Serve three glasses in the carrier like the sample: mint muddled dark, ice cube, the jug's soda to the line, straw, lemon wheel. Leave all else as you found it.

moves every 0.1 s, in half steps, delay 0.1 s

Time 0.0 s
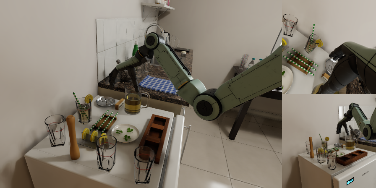C527 R486589437500600500404500529115t519487648i527625649m505626650r484626645e569572379

hold
R487492488t500503501i500496501m500496500r500496500
R465482471t500507501i500493501m500493500r500493500
R447472454t500510501i500490501m500490500r500490500
R436466442t500511500i500490500m500489500r500489500
R431466439t500511500i500490500m500489500r500489500
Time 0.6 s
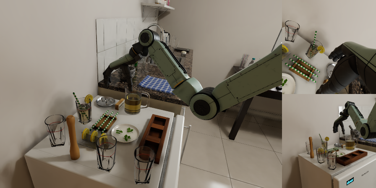C527 R477584430500600500404500529102t520496649i527616650m505617650r484618645e565571378

R431472439t500504501i500499500m500499500r500495500
R431480437t500516501i500492501m500495500r500496500
R429486436t500502500i500499500m500498500
R429494436t500500499m500496500
R429502436t500497499
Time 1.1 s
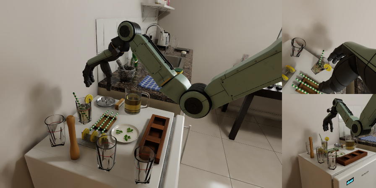C527 R458578412501600500404501529079t520509650i527607651m505609650r484609645e552566372

R429510438t500511500i500495500m500495500
R429516438t500499500i500501500m500499500
R431524439i500500499m500501500
R432532441
R434538441m500501500
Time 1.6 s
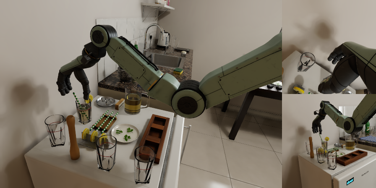C527 R438583395501600500404501529081t519507649i527607650m505607650r484608645e542560364

R434540443
R444538451
R457528462
R474518477
hold
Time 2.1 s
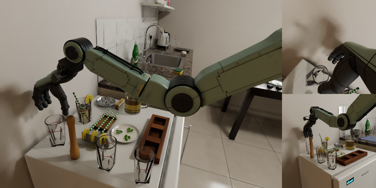C527 R423592382501600500404501529083t519505649i527607650m505608650r484608645e534555357

R500502500
hold
hold
R502514502
R502538502
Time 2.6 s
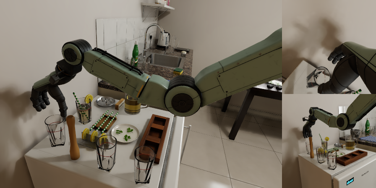C527 R423593381500600500404500529083t519505649i527607650m505608650r484608645e534554356

R502550502
R502548502
R500544500
R500542500
R500528500
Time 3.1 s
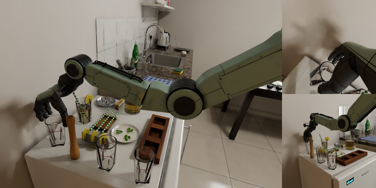C527 R423605381500600500404500529083t519505649i527607650m505608650r484608645e536557356

R502512500
hold
hold
Rt500499500i500498501
Rt500503500i500494501m500496500r500496500
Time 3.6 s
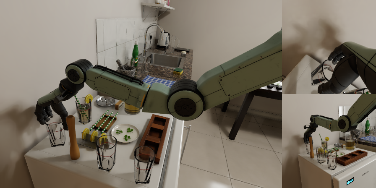C527 R423608381500600500404500529083t519505649i527607650m505608650r484608645e536557356

Rt500506500i500491500m500493500r500493500
Rt500510500i500489500m500490500r500490500
Rt500510500i500491500m500489500r500489500
Rt500509500i500496500m500495500r500495500
Rt500498500i500500499m500500499r500495500
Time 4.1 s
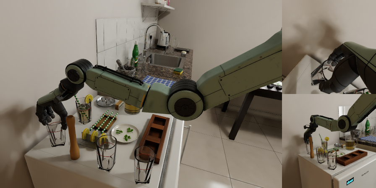C527 R423608381500600500404500529064t519513649i527595650m505598650r484597645e536557356

Rt501511499i500493499m500497499r500496500
Rt501524496i500486498m500493498
Rt502533494i500482497m500490498
Rm500490498
Rt502531494i499479497m501486498r500497500
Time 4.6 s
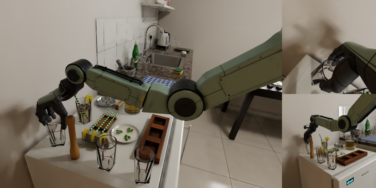C527 R423608381500600500404500529061t520516649i528595650m505598649r484592645e536557356

Rt502529495i499481497m501487498
Rt501527496i499482498r500497500
Rt501525496i499484498m501490498
Rt501522497i499486498m501490499
Rt501520497i499487498m501491499
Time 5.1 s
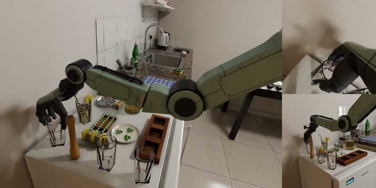C527 R423608381500600500404500529061t520515649i528594650m505597650r484589646e536557356

R502482502t500518498i499488499m500492499
R505454503t500517498
R523434509500504502500i499489499
R551432518500508500500t500516498
R573440525500510498500i500490499m501493499
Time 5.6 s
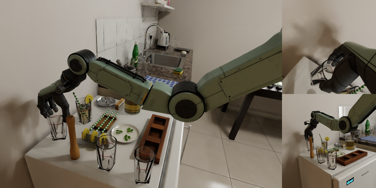C527 R427598383499600500405499531062t520515649i527594650m505597650r484589645e538559356

R585446531500512498500
R589458534500514498500t500515499
R594468535500516498500
R596478536500516498500t501516499
R598488536500516498500t501517498
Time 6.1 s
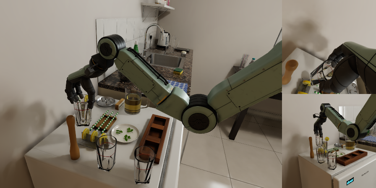C527 R451586392499600500410499543062t519514649i528593650m505597650r484589645e550569357

R600494535500516498500t501518498
R600496537500514498500
R598498538499514496500t501518498i499490498
R598504538499516496500
R598508536500516498500
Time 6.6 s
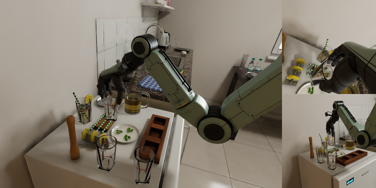C527 R478585402499600500417499555062t519514649i528593650m505597650r484589645e566579358

R600510535502516498500
R600514535502516498500
R598518536500516498500t501520498i499489499m501492499
R596522536500516498500
R596522538500516498500
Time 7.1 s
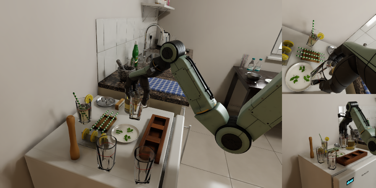C527 R505589412499600500426499567062t519514649i528594650m505597650r484589645e583586356

R598520536500514498500t501519498m500492498
R598520536500514498500
R585518531500514498500t501517498
R567514524502512498500
R542508515502508498500i499490498
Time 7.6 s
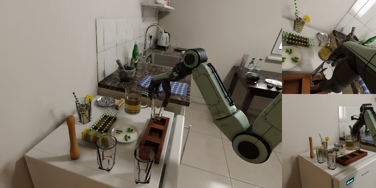C527 R530595421499600500436500577062t519514649i527594650m505597650r484589645e598590351

R516502507
Rt501518498m501493499
Rt501519498i500489499
Rt501520498
R500506498
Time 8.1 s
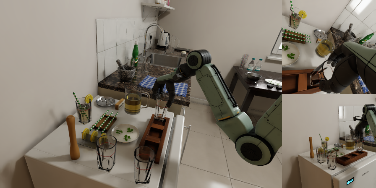C527 R533596423500600500438500578062t519514649i527594650m505597650r484589645e600590349

R497520497m501492498
R497526497
R498524498
R498524498t501518498
R500522498
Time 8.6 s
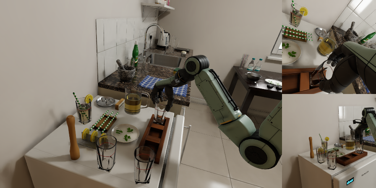C527 R533602422500600500438500578062t520514649i528594650m505597650r484589645e602590347

R500518500
R500514500
R500508500
hold
hold
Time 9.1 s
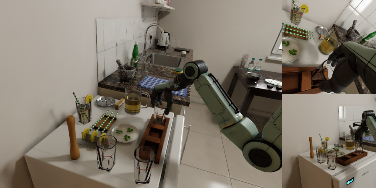C527 R532606422500600500438500578062t520514649i528593650m505597650r484589645e604591344

R502502500t500513499i499492499m500495499
Rt500504500i500498500m500498500
Rt500499500i500501500m500501500
Rr500501500
Rt500499500i500501500m500501500r500502500
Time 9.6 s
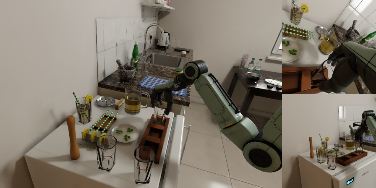C527 R533606422500600500438500578064t520513649i528595650m505598650r484589645e604591344

Rt500499500
Rt500497500i500503500m500503500r500504500
Rt500494500i500509500m500507500r500509500
Rt500492500i499512500m500510500r500516500
Rm500507500r500515500
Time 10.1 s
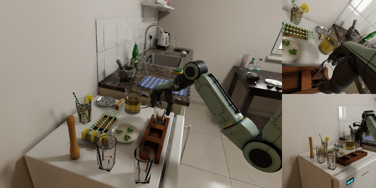C527 R533606422500600500438500578074t520509649i528601650m505603650r484596646e604591344

Rt500497500m500503500
Ri500501500
hold
hold
R500494500
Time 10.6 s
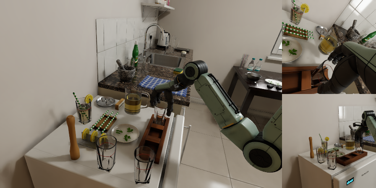C527 R533606422500600500438500578085t520504649i527608650m505608650r484608646e604591344

R500468498
R495446495500498500500
R479442478500492500500
R462450455500484500500
R447464436500478500500
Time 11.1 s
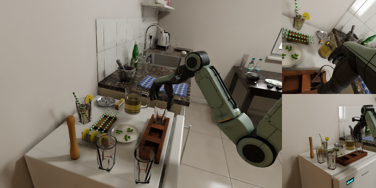C527 R530595419500600501434499576085t520504649i527608650m505608650r484608646e600590348

R436478424498474498500
R431486419498472498500
R431492419500472500500
R431498419498472502500
R431500417498470502500
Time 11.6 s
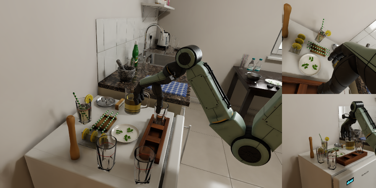C527 R512590397501600501418500557085t520504649i527608650m505608650r484608646e594589348

R431502417498470500500
R429504419498472500500
R429508419498472500500
R431508417498472502500
R431508417498472502500
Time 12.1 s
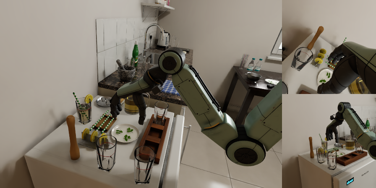C527 R493591374501600501405501533085t520504649i527608650m505608650r484608646e586588346

R433508420498472502500
R445508434498476500500
R457506452498482500500
R478502476
R495500495
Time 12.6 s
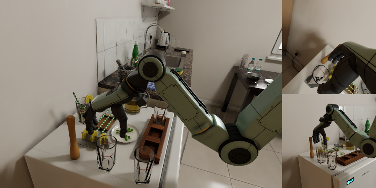C527 R478593357501600500401501512085t520504649i527608650m505608650r484608646e577585344

hold
hold
R500524500
R500546498
R502550498
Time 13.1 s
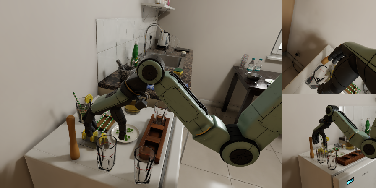C527 R478596357501600500401501512085t520504649i527608650m505608650r484608646e578586343

R502546500
R502544500
R500538500
R500524500
hold
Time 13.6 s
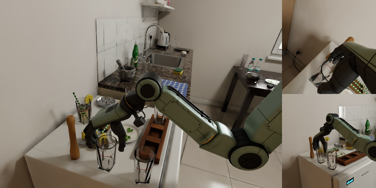C527 R478608356500600500401501512085t520504649i527608650m505608650r484608646e584588342

hold
hold
Rt500502500i500498500m500497500r500497500
Rt500506500i500494500m500493500r500493500
Rt500509500i500491500m500490500r500490500
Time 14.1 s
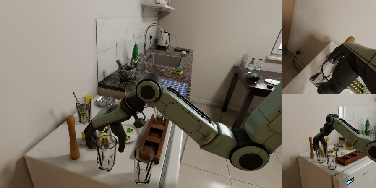C527 R478608356500600500401500512083t520505649i527607650m505607650r484607646e585588342

Rt500511500i500489500m500489500r500489500
Rt500510500i500490500m500495500r500495500
Rt500502500i500496500m500495500r500495500
Rt500502499i500497499m500498499r500496500
Rt501515498i500491499m500495499r500495500
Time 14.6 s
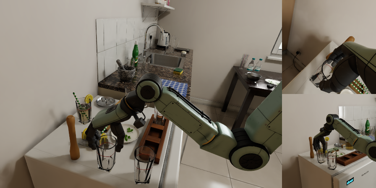C527 R478608356500600500401500512062t520515649i527597650m505596650r484595646e585588342

Rt502529495i500484498m500492498
Rt502531494i500483497m500492498
Rt501529495i499481497m501489498r500499500
Rt501524496i499483498m501490498r500497500
Rt501521497i499485498m501491498
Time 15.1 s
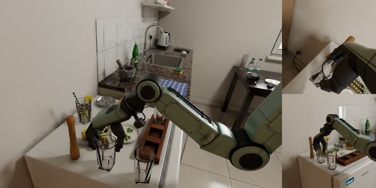C527 R478609356500600500401500512058t520518648i528596650m505595650r484591646e585588342

Rt501518498i499487499m500493499
Rt501516498i499489499
Rt500514498i499490499m500494499
R502484502t500513499i500491499
R505456505t500512499m501495499
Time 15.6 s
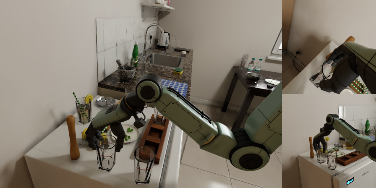C527 R479608356500600500401500512059t520516649i527595650m505594650r484589646e585588342

R521442520
R546448541500498500500t501512499i499492499
R568462559
R576472567
R579480569
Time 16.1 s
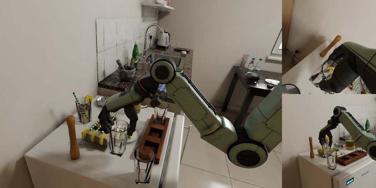C527 R490596366500600500401500511060t520516649i527595650m505594650r484589646e586588345

R579486569
R579492571
R581496570502498498500
R581502570
R579506571
